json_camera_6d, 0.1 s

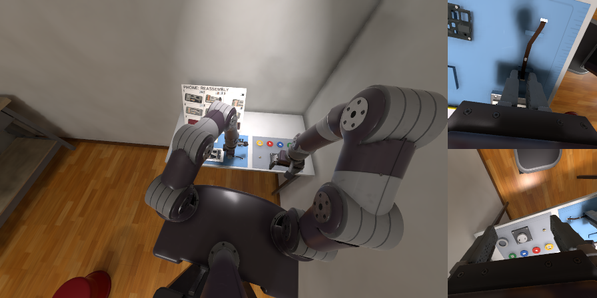R 271 92 693, 0 49 87, -97 -22 13, 94. L 41 42 981, 0 49 87, -9 87 -49, 18. Base. Camera 894, 0 -49 -87
{"right": {"position": [0.271, 0.092, 0.693], "rotation": [-0.254, 0.841, -0.478, -0.967, -0.221, 0.126], "gripper": 0.094}, "left": {"position": [0.041, 0.042, 0.981], "rotation": [0.996, 0.080, -0.041, -0.089, 0.866, -0.492], "gripper": 0.018}, "base": [0.000, 0.000, 0.000]}

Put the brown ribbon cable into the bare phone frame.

{"right": {"position": [0.271, 0.092, 0.693], "rotation": [-0.254, 0.841, -0.478, -0.967, -0.220, 0.126], "gripper": 0.094}, "left": {"position": [0.040, 0.042, 0.980], "rotation": [0.996, 0.079, -0.041, -0.089, 0.866, -0.492], "gripper": 0.015}, "base": [0.000, 0.000, 0.000]}
